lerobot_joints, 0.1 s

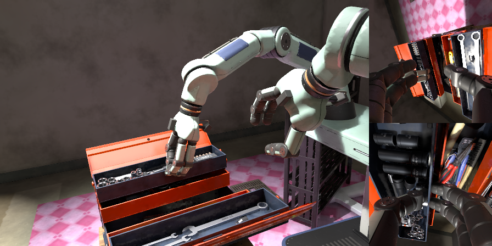R joints -31 71 -15 44 -36 68 -84, 817 61 211, 35 -5 -93, -11 99 -10, 0, tips 0 -12 177, 15 8 175, -15 7 175. L joints 49 41 56 72 -35 92 -124, 649 306 377, 9 -71 -70, 10 70 -70, 48, tips 0 36 177, 15 -35 178, -15 -35 178. Torso joints 466. Camera 975 851 618, -24 -92 -31, -96 28 -8
{"right_j1.pos": -30.8, "right_j2.pos": 71.2, "right_j3.pos": -15.4, "right_j4.pos": 43.6, "right_j5.pos": -36.0, "right_j6.pos": 67.8, "right_j7.pos": -84.4, "right_grip.pos": 0, "right_thumb_x.pos": 0.0, "right_thumb_y.pos": -11.9, "right_thumb_z.pos": 177.1, "right_index_x.pos": 15.2, "right_index_y.pos": 7.7, "right_index_z.pos": 175.5, "right_middle_x.pos": -15.2, "right_middle_y.pos": 6.6, "right_middle_z.pos": 175.4, "left_j1.pos": 49.1, "left_j2.pos": 41.0, "left_j3.pos": 55.7, "left_j4.pos": 71.7, "left_j5.pos": -35.1, "left_j6.pos": 92.4, "left_j7.pos": -123.6, "left_grip.pos": 32, "left_thumb_x.pos": 0.0, "left_thumb_y.pos": 36.1, "left_thumb_z.pos": 176.7, "left_index_x.pos": 15.2, "left_index_y.pos": -34.8, "left_index_z.pos": 178.1, "left_middle_x.pos": -15.2, "left_middle_y.pos": -35.1, "left_middle_z.pos": 178.0, "t1.pos": 466.0}

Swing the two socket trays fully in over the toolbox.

{"right_j1.pos": -30.5, "right_j2.pos": 72.1, "right_j3.pos": -15.5, "right_j4.pos": 43.4, "right_j5.pos": -36.1, "right_j6.pos": 67.2, "right_j7.pos": -83.9, "right_grip.pos": 0, "right_thumb_x.pos": 0.0, "right_thumb_y.pos": 12.1, "right_thumb_z.pos": 163.1, "right_index_x.pos": 15.2, "right_index_y.pos": -7.3, "right_index_z.pos": 169.4, "right_middle_x.pos": -15.2, "right_middle_y.pos": -8.4, "right_middle_z.pos": 169.4, "left_j1.pos": 48.9, "left_j2.pos": 41.0, "left_j3.pos": 55.7, "left_j4.pos": 71.8, "left_j5.pos": -35.0, "left_j6.pos": 92.2, "left_j7.pos": -123.3, "left_grip.pos": 32, "left_thumb_x.pos": 0.0, "left_thumb_y.pos": 35.8, "left_thumb_z.pos": 176.6, "left_index_x.pos": 15.2, "left_index_y.pos": -34.2, "left_index_z.pos": 178.0, "left_middle_x.pos": -15.2, "left_middle_y.pos": -34.4, "left_middle_z.pos": 177.9, "t1.pos": 465.8}
